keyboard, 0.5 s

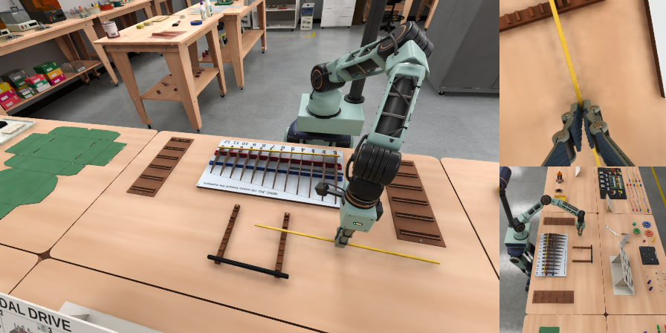R 206 585 321, -3 100 2, 26 -1 97, 5. Base. Camera 611, -5 68 73, 100 7 0

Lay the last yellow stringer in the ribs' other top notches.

> a46 r50 w96 l1 x5
